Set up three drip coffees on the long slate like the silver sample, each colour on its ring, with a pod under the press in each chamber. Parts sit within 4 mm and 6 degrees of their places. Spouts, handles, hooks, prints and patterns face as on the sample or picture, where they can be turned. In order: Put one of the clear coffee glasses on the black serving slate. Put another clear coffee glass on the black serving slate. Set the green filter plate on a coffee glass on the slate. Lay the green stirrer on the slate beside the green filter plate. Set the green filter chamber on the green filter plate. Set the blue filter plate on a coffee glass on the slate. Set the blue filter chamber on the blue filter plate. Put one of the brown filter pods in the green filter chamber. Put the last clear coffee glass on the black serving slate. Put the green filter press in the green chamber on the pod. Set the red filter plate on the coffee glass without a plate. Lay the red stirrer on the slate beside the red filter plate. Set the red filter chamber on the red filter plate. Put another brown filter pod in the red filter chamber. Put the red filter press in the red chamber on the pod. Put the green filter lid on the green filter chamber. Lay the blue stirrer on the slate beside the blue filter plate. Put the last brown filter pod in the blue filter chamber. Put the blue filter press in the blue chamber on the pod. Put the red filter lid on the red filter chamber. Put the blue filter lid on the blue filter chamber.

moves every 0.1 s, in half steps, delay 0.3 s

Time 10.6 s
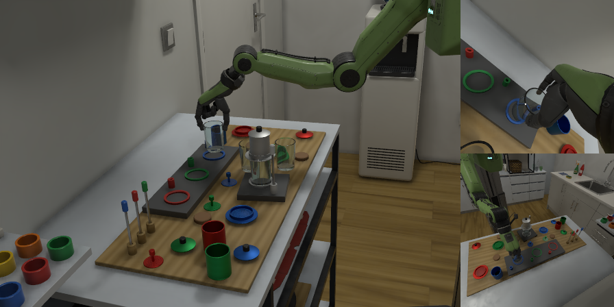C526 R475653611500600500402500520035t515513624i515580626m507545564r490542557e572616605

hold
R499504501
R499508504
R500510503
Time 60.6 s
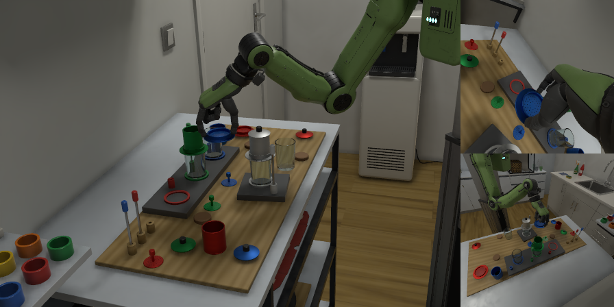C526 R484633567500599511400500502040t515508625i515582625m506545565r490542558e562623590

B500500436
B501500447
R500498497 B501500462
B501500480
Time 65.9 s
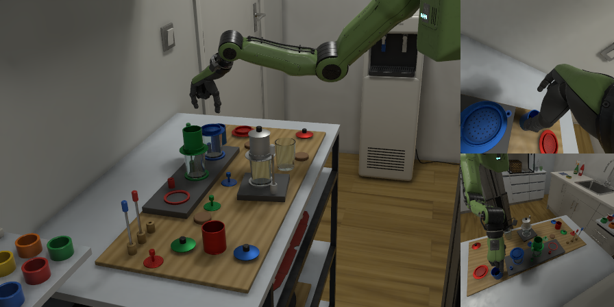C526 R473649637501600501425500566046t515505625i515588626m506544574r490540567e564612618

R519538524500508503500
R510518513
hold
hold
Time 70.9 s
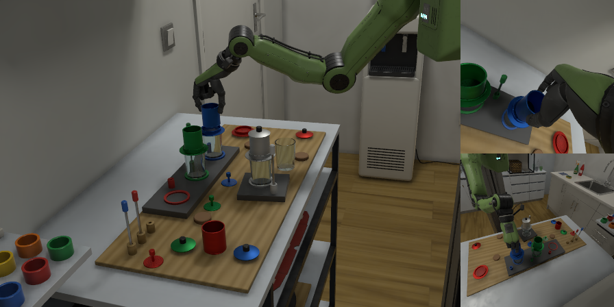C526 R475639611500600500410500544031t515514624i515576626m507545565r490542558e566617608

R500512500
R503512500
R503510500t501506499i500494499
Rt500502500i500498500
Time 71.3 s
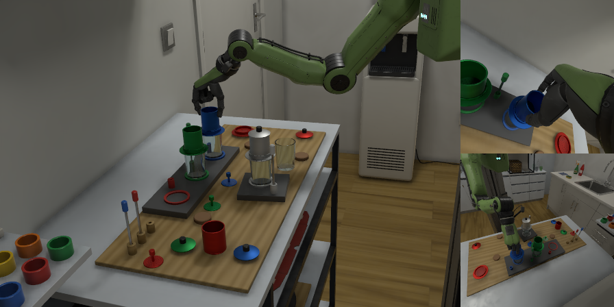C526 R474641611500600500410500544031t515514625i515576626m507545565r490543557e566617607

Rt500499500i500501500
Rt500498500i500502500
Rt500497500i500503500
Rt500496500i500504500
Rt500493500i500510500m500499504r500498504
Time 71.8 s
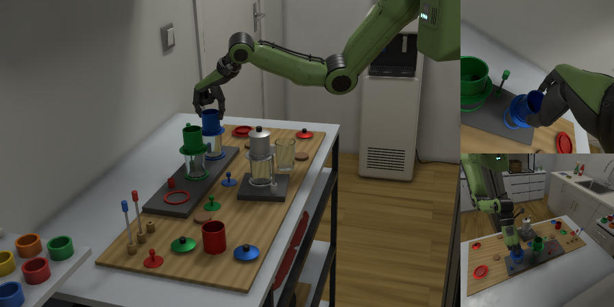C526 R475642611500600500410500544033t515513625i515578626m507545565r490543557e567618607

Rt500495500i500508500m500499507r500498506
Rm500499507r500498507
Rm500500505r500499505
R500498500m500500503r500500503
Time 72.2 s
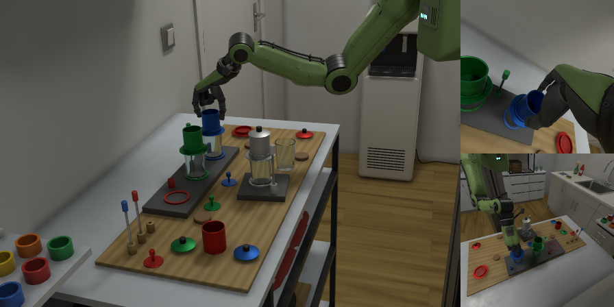C526 R475642611500600500410500544043t515507625i515586626m507544568r490541560e567618607

R500486500r500500502
R504472499500502500500t500503500i500498500
R518460498500504500500i500497500
R540456497500506500500t500503500
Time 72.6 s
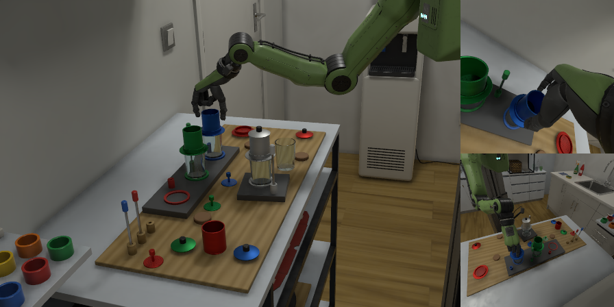C526 R475641611500600500410500544044t515506625i515587626m507544574r490540565e567618608

R569466495500510500500t500499500i500500499
R592480494500512500500t500504500i501496500m500500499r500500499
R603504494501510499500t500501500i500499500m500500501r500500501
R603522494500506497500t500502500i500496500m499500500r500499500
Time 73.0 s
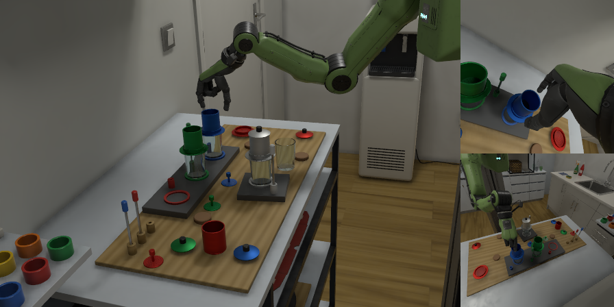C526 R482634610499600500412499548040t515509625i515585626m507544574r490540566e570619610

R599542493t500506500i500493500m500500498r500500498
R596552493t500500499i500501500m500500501r500501500
R593558493500498500500t500499500i500503500m500500501r500500501
R593558493500494500500
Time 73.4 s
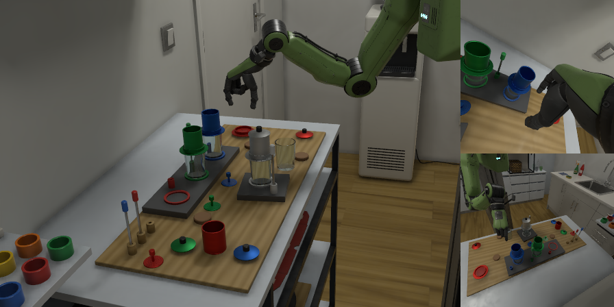C526 R503637609500600500415500552036t515511625i515581625m506544573r490540566e587624616

R593558493500490500500
R592556491500486500500
R589556492500484500500
R582556493499480499500
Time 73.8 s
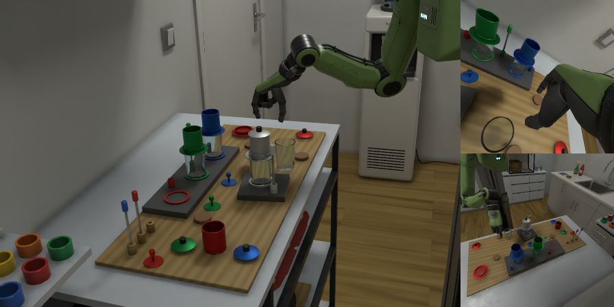C526 R522649608500600500413500549038t515510625i515583625m506544574r490540566e610626622

R559560493499480499500
R534560497500482500500
R514552497500486500500
R504538499
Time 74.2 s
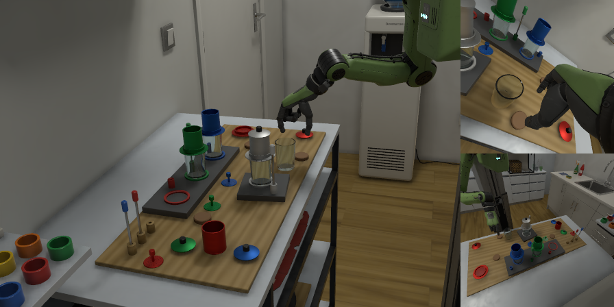C526 R538660607500600500407500537038t515510625i515583625m506544574r490540566e630621627

R501520499500496500500
hold
hold
hold
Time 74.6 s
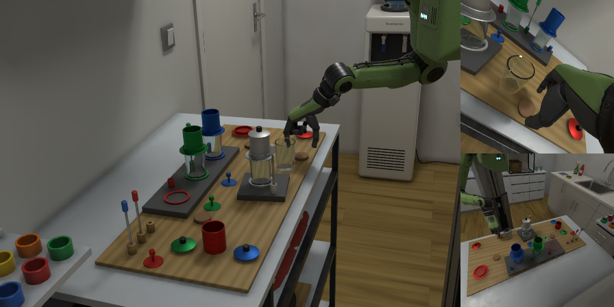C526 R540668607500600500405500530038t515510625i515583625m506544574r490540567e634621626

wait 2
R499500499
hold
R499502499
hold
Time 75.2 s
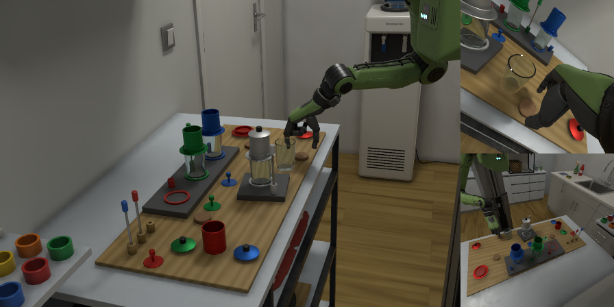C526 R540668607500600500405500530038t515510625i515583625m506544574r490540566e634621626

R499500499
hold
R500504500
R500516500500498500500
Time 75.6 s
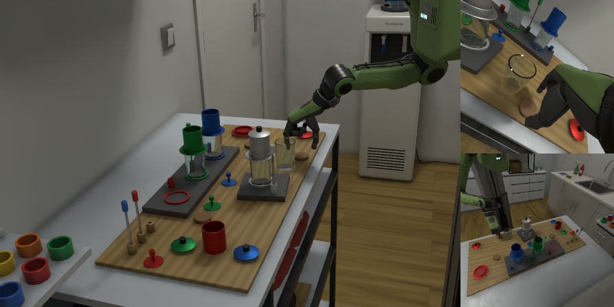C526 R540669607500600500405500530038t515510625i515583625m506544574r490540567e634621626

R501526501500496500500t500502500i500498500
R500532500500494500500t500506500i500494500m500500498r500501498
R500528500500494500500t500501500i500499500m501500500r500500499
R500524500t500505500i500495500m500500498r500500498
R500514500500498500500t500500499i500501500m500500501r500500501
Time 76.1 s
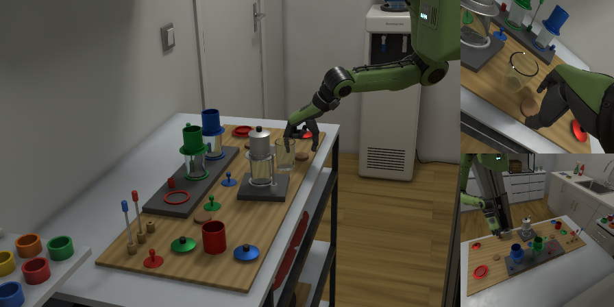C526 R540672607500600500404500528037t515511625i515583625m506544574r490540566e634621624

hold
R500500500t500499500i500501500
Rt500504500i500495500
Ri500495500
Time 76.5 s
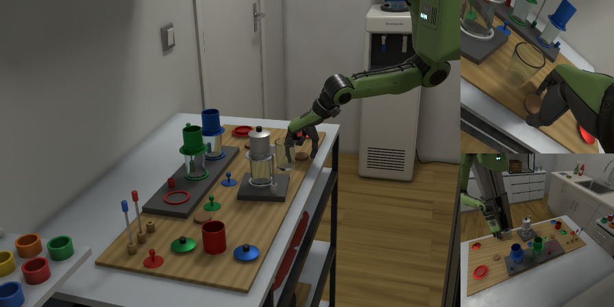C526 R540676607500600500403500526033t515514624i515580625m506544574r490540566e635622623

Rt500505500i500495500
Rt500504500i500495500
Rt500504500i500495500
Rt499500500i500499500
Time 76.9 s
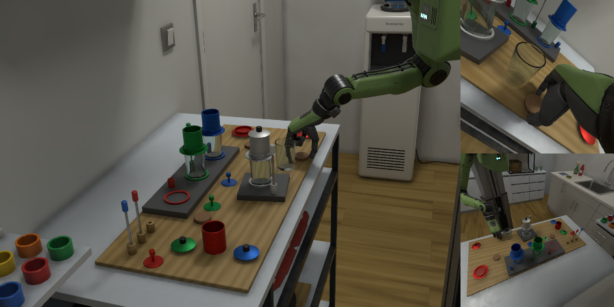C526 R540676607500600500403500526026t515518624i515575625m506544574r490540566e635622623

Rt500504499i500495499m500500498r500500498
Rt500505499m500500497r500500497
R500498500t501507499i501493499m500500497
R500486500500502500500i501494499m500500497r500500497
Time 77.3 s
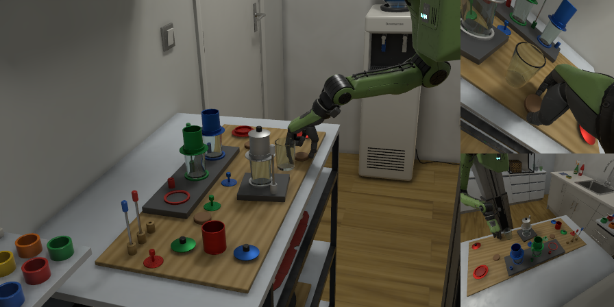C526 R540676607500600500403500526026t515518624i515574626m506544574r490540566e635622623

R500468500500504500500m500500497r500500497
R499440499500510500500m500500497
R499418499500516500500m500500497r500501498
R490412496500518500500
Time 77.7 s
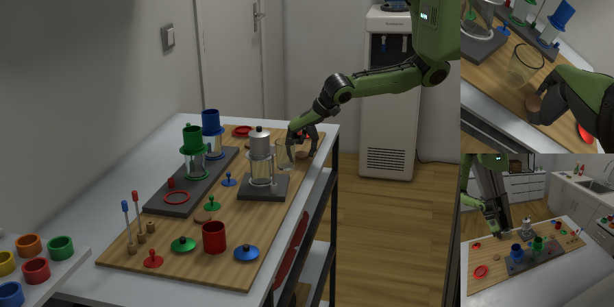C526 R540672607500600500404500528024t515519624i515573625m506544569r490541561e634621624

R476420490501516499500
R449436481
R425448472
R408456466500496500500
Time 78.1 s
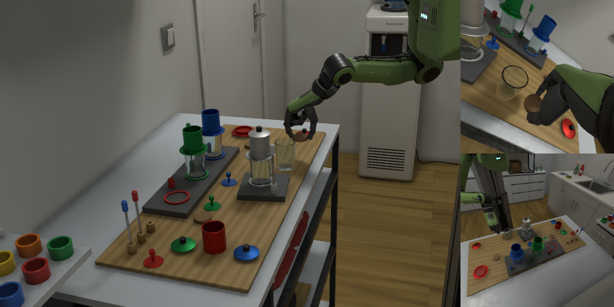C526 R538657606500600500407500538024t515519624i515573625m506544567r490541560e628622627

R400456465500490500500
R399456466500488500500
R399454466500486500500
R400454465500484500500
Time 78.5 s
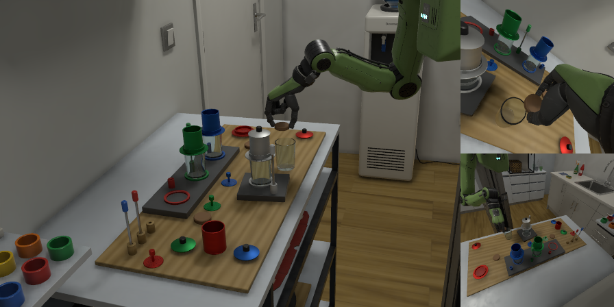C526 R521647600500600500407500536024t515519624i515573625m506544567r490542560e607629614

R400454465500484500500
R399454463499484501500
R399456463499484501500
R398464465500484503500
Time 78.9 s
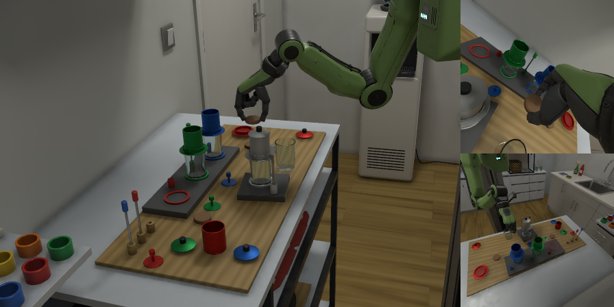C526 R500638593501600500403501526024t515519624i515573625m506544567r490542560e584628602

R398474465501484501500
R402496466500484500500
R412512467500486500500
R436524477500490503500
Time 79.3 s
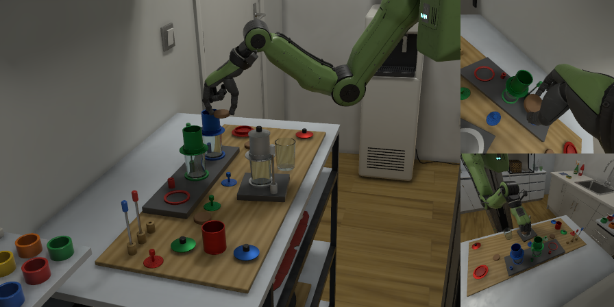C526 R476630585501600500401501513024t515519624i515573625m506544567r490542560e565620593

R459524485500494503500
R483516495
hold
R501502501
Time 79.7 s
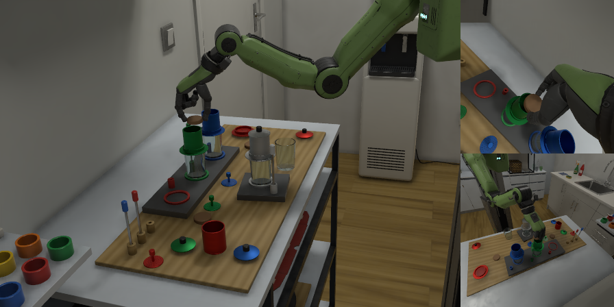C526 R465633580501600500400501507024t515519624i515573625m506544567r490542560e556613588

hold
hold
hold
hold
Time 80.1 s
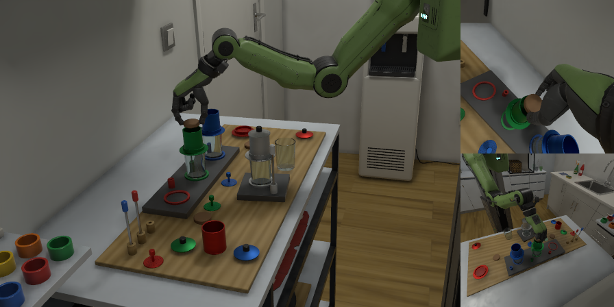C526 R464634580500600500400500507024t515519624i515573625m506544567r490542560e556613588

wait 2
R500506500
R500512500
R499514499
R499510499
R499508499
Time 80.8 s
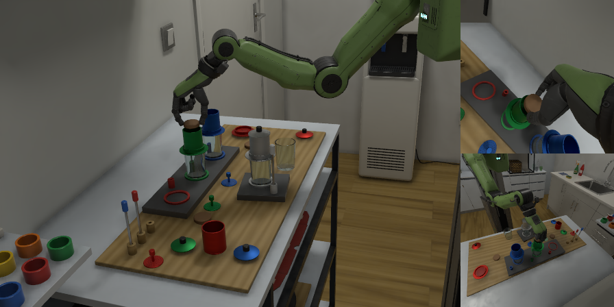C526 R464635580500600500400500507024t515519624i515573625m506544567r490542560e556613588

R500506500t500505500i500496500r500500499
Rt500502500i500499500
Rt500499500i500501500r500500501
Rt500497500i500502500r500500501
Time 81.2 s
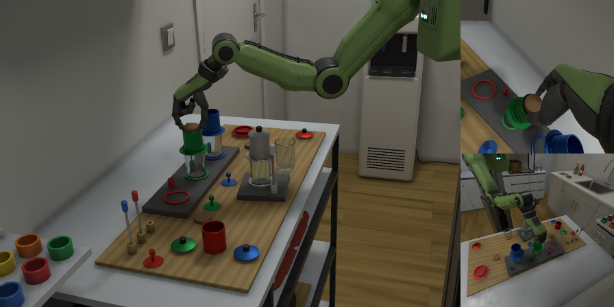C526 R464637580500600500400500507025t515519624i515574625m506544567r490542560e557614588

Rt500496500i500503500
Rt500495500i500504500
Ri500505500m500500503r500499502
Ri500504500m500500505r500499504
Rm500500506r500499504
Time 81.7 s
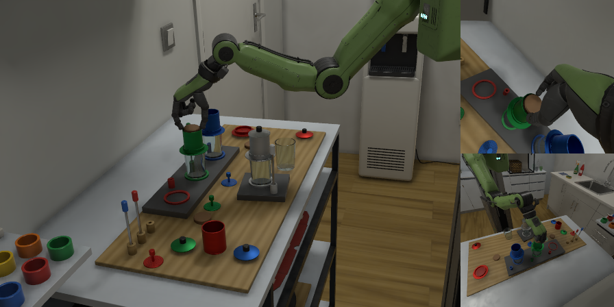C526 R464637580500600500400500507030t515515624i515577626m506544567r490542560e557614588

Rr500500503
R500498500r500500502
R500486500m500500501
R503472500t500496500i500504500m500500501
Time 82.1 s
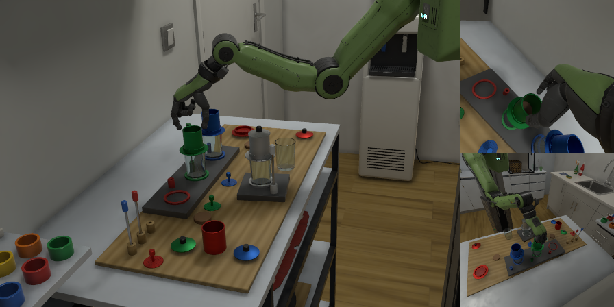C526 R464637580500600500400500507034t515513624i515581625m506543572r490540564e557614588

R518460504500502500500t500490500i500511500
R540458508500504500500t500490500i500510500
R567466514500506500500
R588480518500508500500
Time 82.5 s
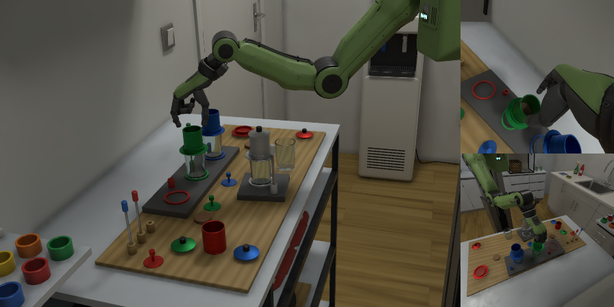C526 R464634580500600500400500507037t515511624i515583626m506543574r490540566e556613588

R599502521500510500500
R599522521499510499500
R597540521500510497500
R592552520500510497500
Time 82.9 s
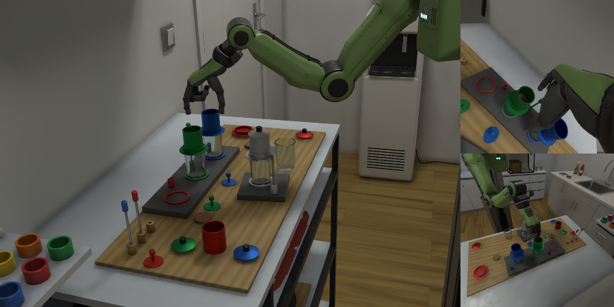C526 R481628584499600500401499513050t515502624i515591626m506544574r490540566e566620592

R592556520500508500500
R592556520500506500500
R592556520501506499500
R589554520500506497500
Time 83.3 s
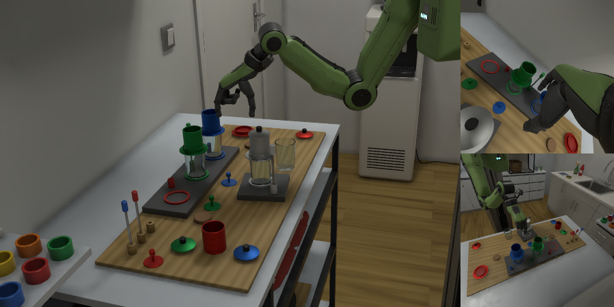C526 R500638588499600500402499519050t515502624i515591626m506544574r490540566e585629599

R584552517
R574546516500502500500
R557534510
R540524508
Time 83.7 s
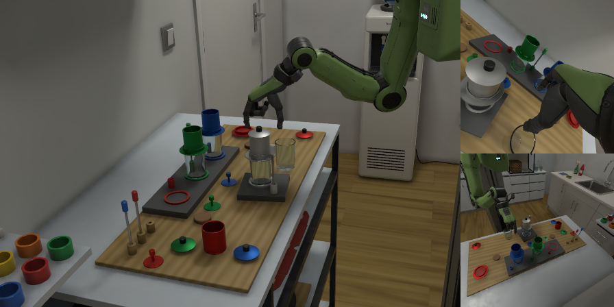C526 R517647592500600500403500523050t515502624i515591626m506544574r490540566e607631606

R518512504
hold
R499500499
hold
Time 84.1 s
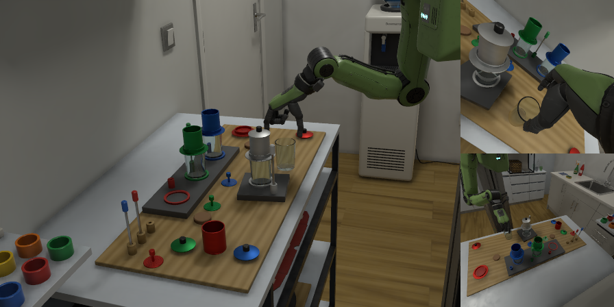C526 R527654594500600500403500523050t515502624i515591626m506544574r490540566e618630611

R500502500
R499512499500498500500
R499522499t500504500i500497500
R499530499500496500500
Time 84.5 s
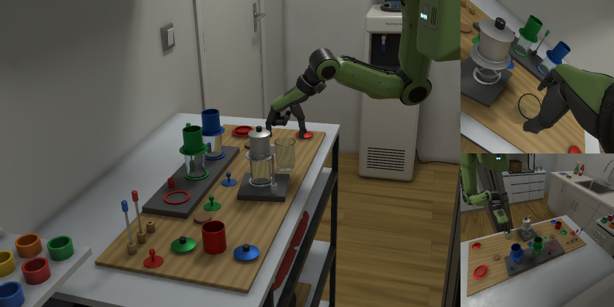C526 R527654594500600500403500523050t515502624i515591626m506544574r490540566e618630611

R499532499500496500500t500508500i500493500m500500497r500500498
R501528499t500501500i500499500m500500501r500500501
R501520499500498500500t500506500i500495500m500500499r500500499
R500510500t500498500i500501500m500500502r500500501
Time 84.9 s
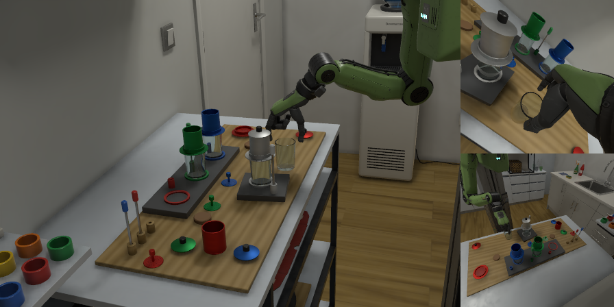C526 R527659594500600500402500521046t515505624i515589626m506544574r490540566e620630610

Rt500499500r500500501
hold
Rt500504500i500496500
hold
